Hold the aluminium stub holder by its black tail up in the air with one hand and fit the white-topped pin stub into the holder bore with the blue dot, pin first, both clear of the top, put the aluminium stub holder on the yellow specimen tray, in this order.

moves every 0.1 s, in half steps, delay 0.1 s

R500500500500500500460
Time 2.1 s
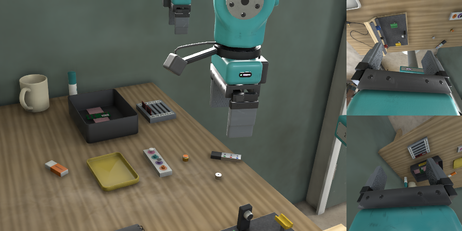C527 R506588558501600500517500401094 L525581401500600500484500599094

R503500493499502497460
R508500479498504493460
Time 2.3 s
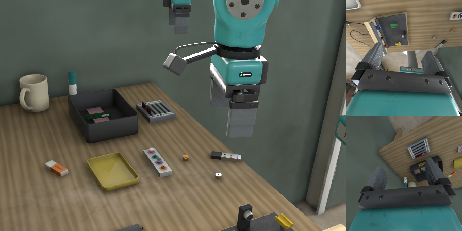C527 R506588558501600500516500401081 L525581401500600500484500599094

R516500452497506486460
R526500424494510476465
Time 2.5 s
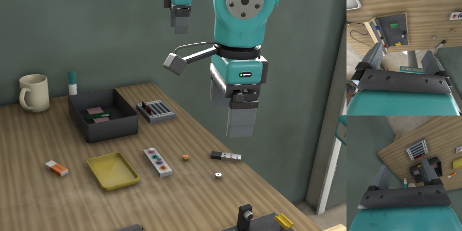C527 R508588553506600499514498401063 L525581401500600500484500599094

R536504398491514467500
R541512383489518462500
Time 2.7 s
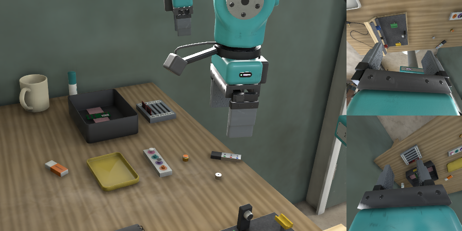C527 R512588543518598495508494401045 L525581401500600500484500599094

R544528371490518458500
R544548371495516456500
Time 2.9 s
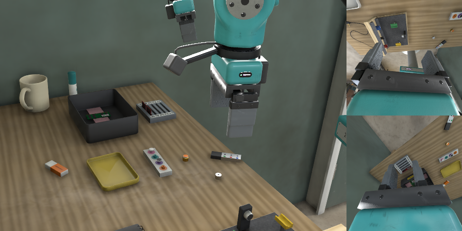C527 R517591529531594490500489401037 L525581401500600500484500599094

R544568369496514454500
R546578372498514454500
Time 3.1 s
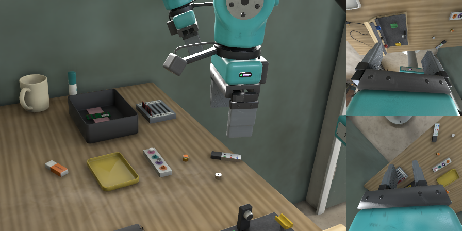C527 R521598515546588487493489401037 L525581401500600500484500599094

R545586374500512455500
R542586375502510456500
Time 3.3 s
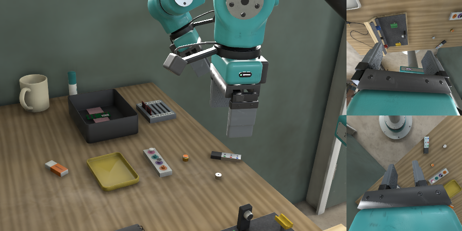C527 R526606501559579485487491401037 L525581401500600500484500599094

R539588384503508456500
R534586402503506463500
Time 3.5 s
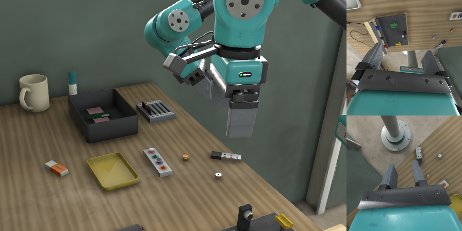C527 R531616489571569484483495402037 L525581401500600500484500599094

R525586426503506474500
R516580452502504484500
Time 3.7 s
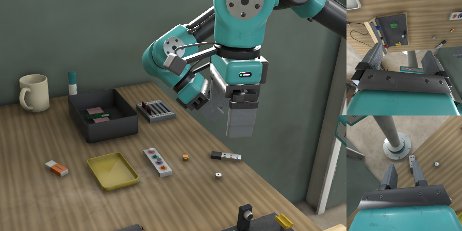C527 R534625480578561484481499402037 L525581401500600500484500599094

R508570473500502489500
R504554489
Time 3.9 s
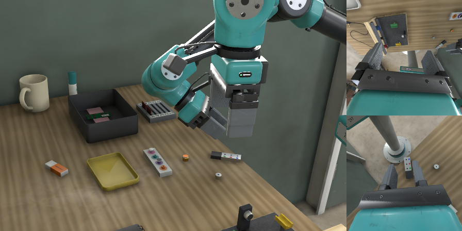C527 R535633477580558484480500402037 L525581401500600500484500599094

R501534498
R500518500
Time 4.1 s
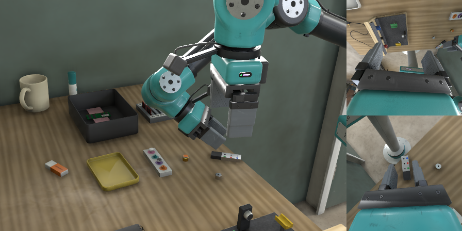C527 R535637477580557483480500402037 L525581401500600500484500599094

hold
hold
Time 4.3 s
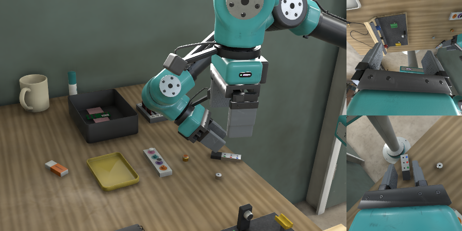C527 R535638477580557483480500402037 L525581401500600500484500599094

R497502501
R497508501
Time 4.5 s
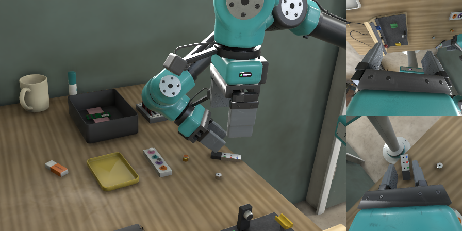C527 R535638477580557483480500402037 L525581401500600500484500599094

R497516503
R497524501
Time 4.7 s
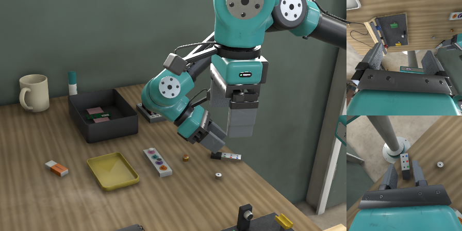C527 R535639477580557483480500402037 L525581401500600500484500599094

R498528499
R500522500
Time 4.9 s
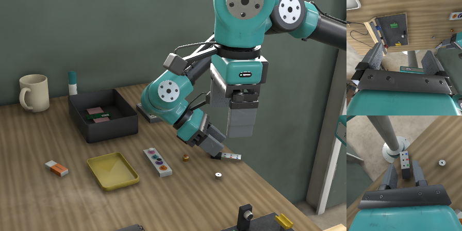C527 R534643477580557483480500402037 L525581401500600500484500599094

R500514500
hold
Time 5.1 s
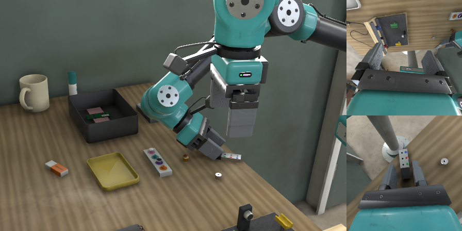C527 R534644477580557483480500402037 L525581401500600500484500599094

R500502500
hold
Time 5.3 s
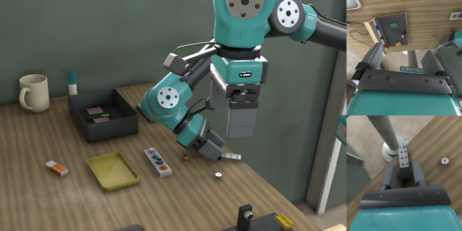C527 R534644477580557483480500402037 L525581401500600500484500599094

hold
R500500500500500500462 L500500500500500500460
L500500500500500500460
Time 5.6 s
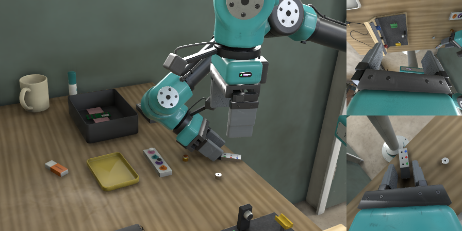C527 R534644477580557483480500402037 L525581401500600500484500599093

L500500500500500500460
L500500500500500500460
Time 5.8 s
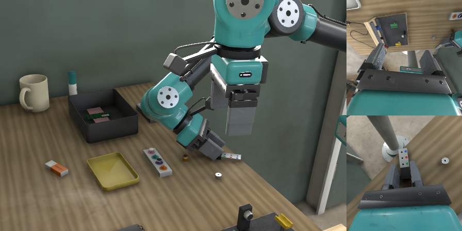C527 R534644477580557483480500402022 L525581401500600500484500599075

L500500500500500500460
L500500500500500500460
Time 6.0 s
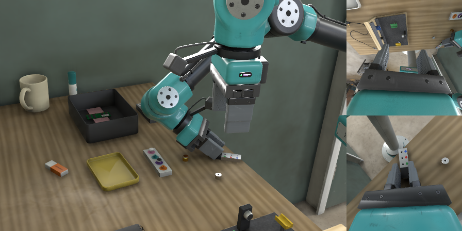C527 R534644477580557483480500402021 L525581401500600500484500599057

hold
hold
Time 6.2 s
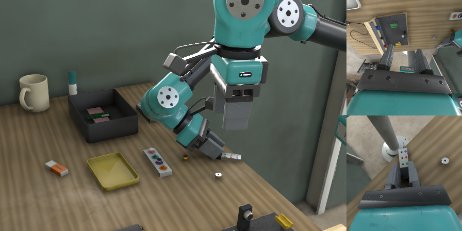C527 R534644477580557483480500402021 L525581401500600500484500599039

hold
hold
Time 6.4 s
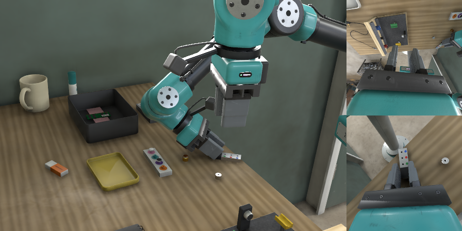C527 R534644477580557483480500402021 L525581401500600500484500599026

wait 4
R500498500
R500486500
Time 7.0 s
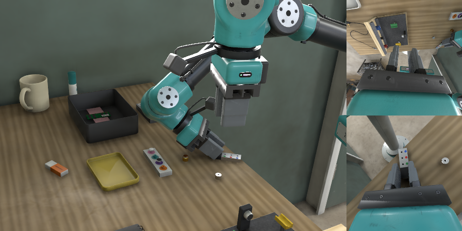C527 R534644477580557483480500402021 L525581401500600500484500599026

R500472500 L499500502
R499454502500504500500 L495500513500506500500
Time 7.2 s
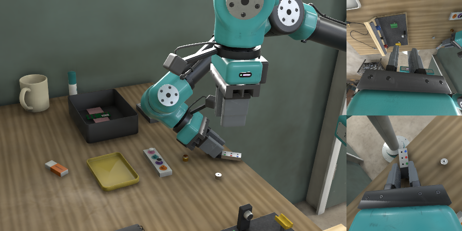C527 R534641477580557483480500402021 L525581401500600500484500599026

R497442507500512500500 L488500527500514500500
R494438517500530500500 L476500553500528500500
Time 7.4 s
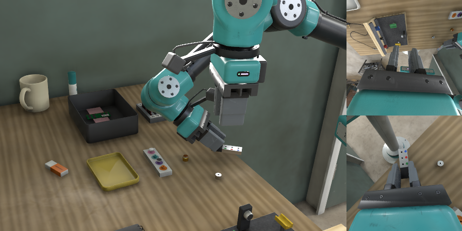C527 R534635478579558480476500403021 L524581403500600500489500599026

R488444527500550500500 L465504577500540500500
R482458538500566500500 L455518598500550500500
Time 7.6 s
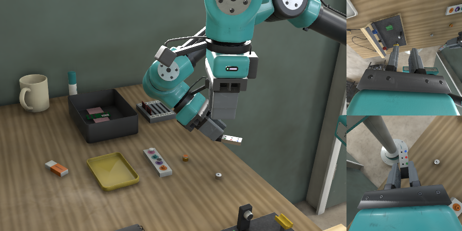C527 R533629480574558467459500409021 L520581412500600500504500600026

R480478544498576499500 L451536610500554500500
R476492547498580499500 L449556615500556500500
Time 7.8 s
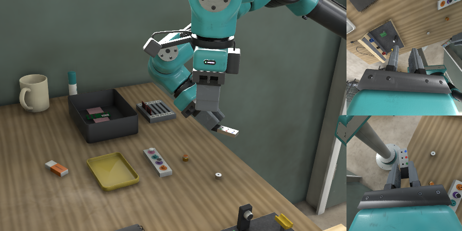C527 R531626485562557447435500424021 L515585423500600500525500597026

R476496549500580500500 L449572613502558501500
R475498550500578500500 L449584615502558501500
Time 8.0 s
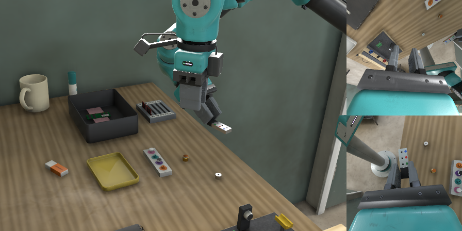C527 R528626490544557431416500446021 L509593436500600500545500589026

R476500549500572500500 L450586612499556502500
R478500541500560500500 L449590615499558502500
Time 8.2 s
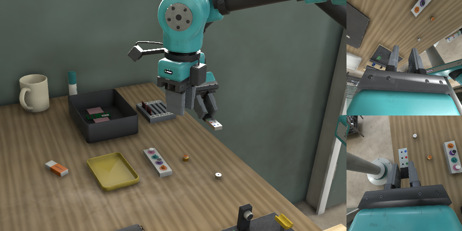C527 R525626495523557421404500471021 L503602448500600500563500577026

R484500530500544500500 L451588610500556500500
R491500518500526500500 L456588595500548500500
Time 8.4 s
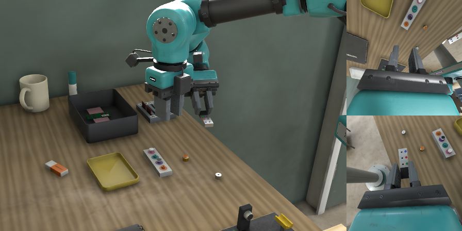C527 R524626498509557419401500489021 L498612461500600500579500562026

R497500507500512500500 L464588579500540500500
L475584557502528501500
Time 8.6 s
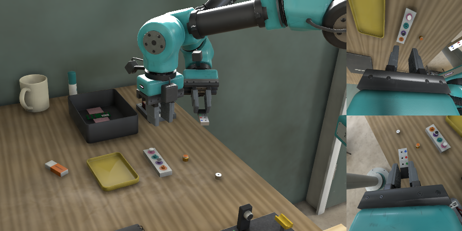C527 R523626499505557418400500494021 L494621469501600500587499549026

R499500502 L485576535501518503500
L493560514
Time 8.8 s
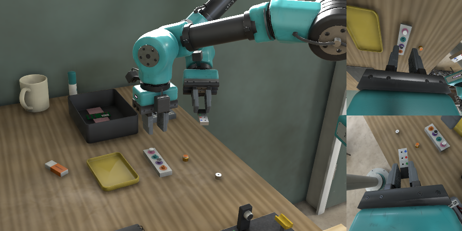C527 R523626499505557418400500494021 L492630474500600500591500542026

L498544506500502500500
L500526500
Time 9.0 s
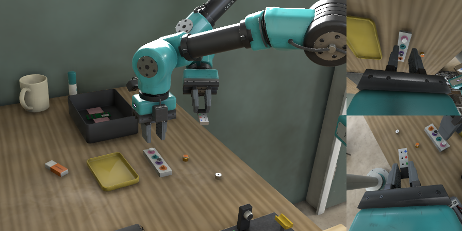C527 R523626499505557418400500494021 L492635474500600500591500541026

L501512498
hold
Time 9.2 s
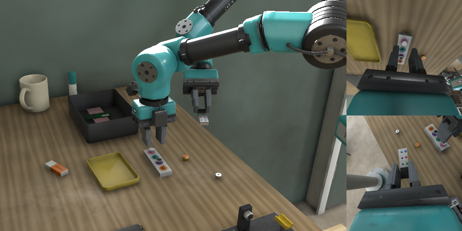C527 R523626499505557418400500494021 L492637474500600500591500541026

hold
hold
L498508499
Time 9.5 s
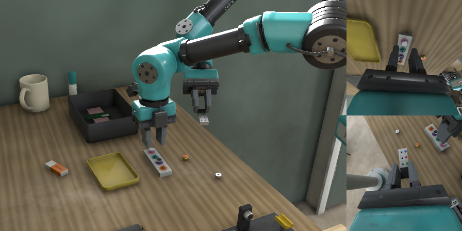C527 R523626499505557418400500494021 L492637474500600500591500541026

L498518499
L498526499
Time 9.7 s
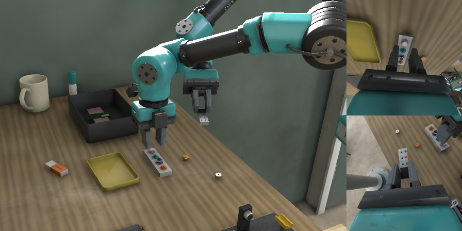C527 R523626499505557418400500494021 L491638474500600500591500541026

L500526500
L501522498
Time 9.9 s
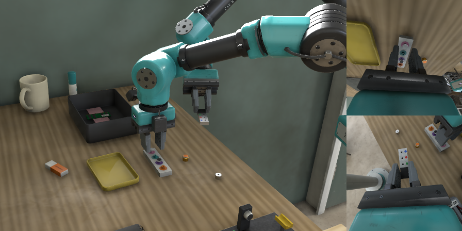C527 R523626499505557418400500494021 L491641474500600500591500541026

L501512498
L498506499
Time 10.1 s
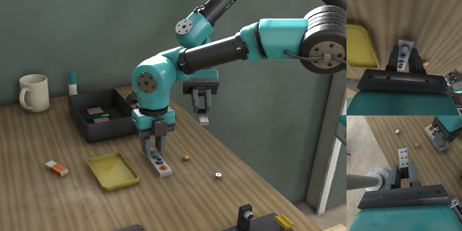C527 R523626499505557418400500494021 L491643474500600500591500541026

hold
L500500500
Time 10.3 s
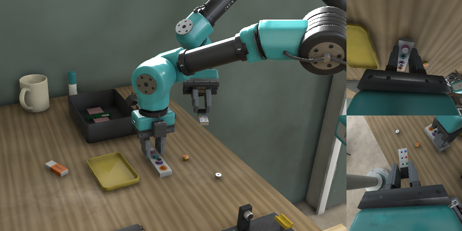C527 R523626499505557418400500494021 L491643474500600500591500541026

hold
L500500500500502500483
hold
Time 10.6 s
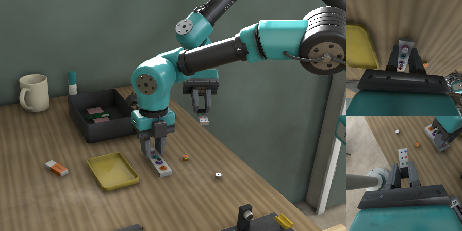C527 R523626499505557418400500494021 L491643474500600500591500541023

hold
hold
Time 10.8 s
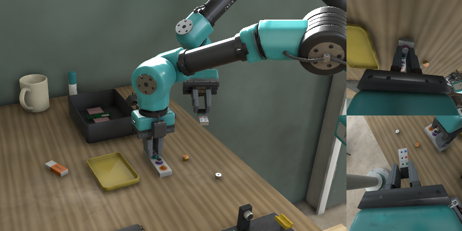C527 R523626499505557418400500494021 L491643474500600500591500540012

hold
L500500500500500500497
L500500500500500500497
L500500500500500500497
L500498500500500500497
L500482500500500500497
